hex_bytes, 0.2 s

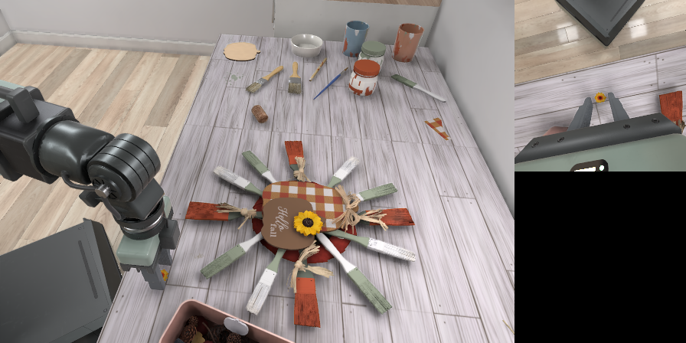R -158 569 307, 0 100 0, 9 0 100, 36. Camera 1350, 1 72 70, 100 -2 0

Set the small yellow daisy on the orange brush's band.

8037FE82D800800800ACD
